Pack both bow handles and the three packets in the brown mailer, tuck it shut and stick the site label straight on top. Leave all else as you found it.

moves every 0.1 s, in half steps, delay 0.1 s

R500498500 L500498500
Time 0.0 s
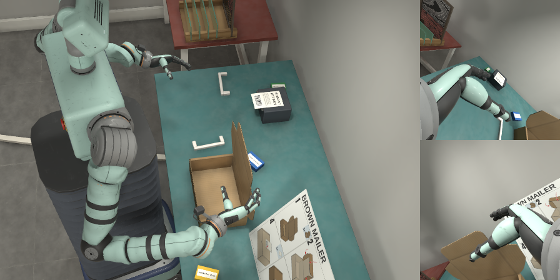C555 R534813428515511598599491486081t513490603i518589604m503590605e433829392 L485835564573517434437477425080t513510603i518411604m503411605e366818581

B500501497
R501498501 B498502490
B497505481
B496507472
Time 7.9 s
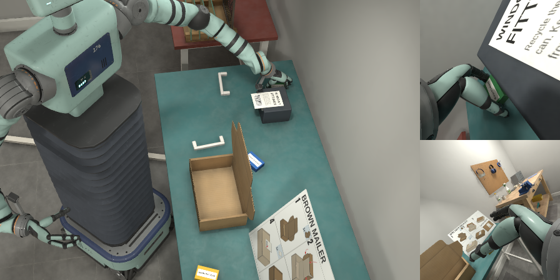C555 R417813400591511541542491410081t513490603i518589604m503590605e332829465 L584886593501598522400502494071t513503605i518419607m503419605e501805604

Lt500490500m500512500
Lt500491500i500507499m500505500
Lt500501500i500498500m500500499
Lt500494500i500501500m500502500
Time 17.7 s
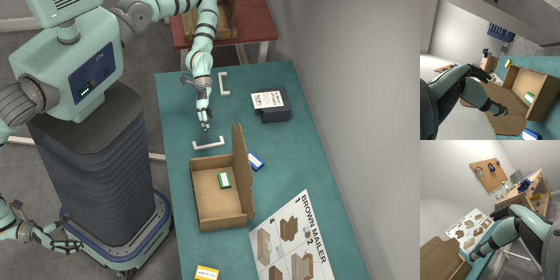C555 R418824400591511541542491410081t513490603i518589604m503590605e328833463 L512833504535587466515531594069t513502605i518420605m504420605e507786612

R499538501501500501500e494532497 L500536500e503542500
R500538500e497534497 L499538501e503544500
R500538500e499534499 L499538501e503544500
R499534499e497532500 L500534500e503540500
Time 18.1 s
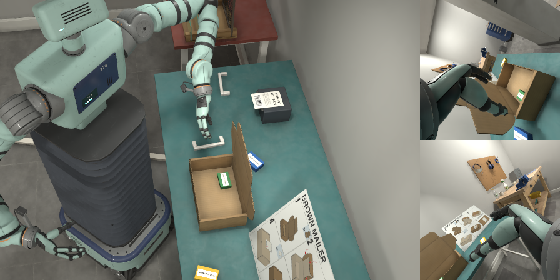C555 R418834400590511541542492410081t513490603i518589604m503590605e328841463 L512843504535587466515531594069t513502605i518420605m504420605e508796612

R497534500e500532500 L500534500e503538500
R499534501e499532501 L499534501e503538500
R500532503e500532500 L499532501e504540502
R499528501499500499500e499532499 L497528500e503544500
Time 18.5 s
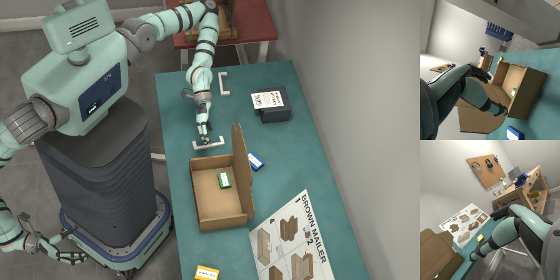C555 R418842400590511541542492410081t513490603i518589604m503590605e327848463 L512851504535587466515531594069t513502605i518420605m504420605e509805612

R499520501e494526497 L497518500e494560505
R499506501 L499506501e484562509
Le487536504
hold
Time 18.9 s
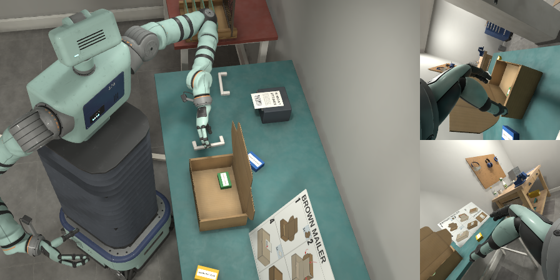C555 R418846400591511541542491410081t513490603i518589604m503590605e326853462 L512854504535587466515531594069t513502605i518420605m504420605e508817613

hold
hold
hold
L506498497501498501500e500510497
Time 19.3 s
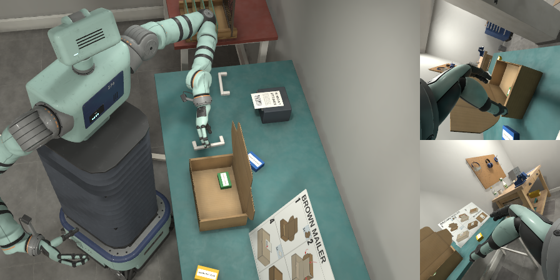C555 R417846400591511541542491410081t513490603i518589604m503590605e326853463 L512854504535587466515531594069t513502605i518420605m504420605e507818614

L520498492506494503500e502530487
L532500487511492509500e504552472
L530500483515494513500e504568458
L519498482516502518500e503568451
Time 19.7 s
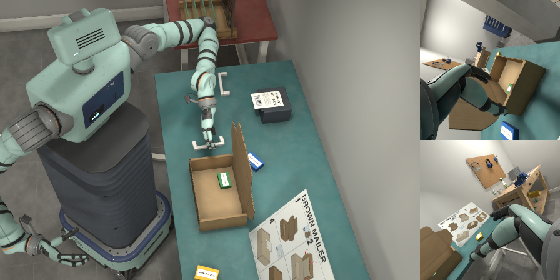C555 R417846400591511541542491410081t513490603i518589604m503590605e326853463 L516855502531591473510526596069t513502605i518420605m504420605e507824610

L508494485512508516500e501554455
L500494492507506510500e501532472
hold
hold
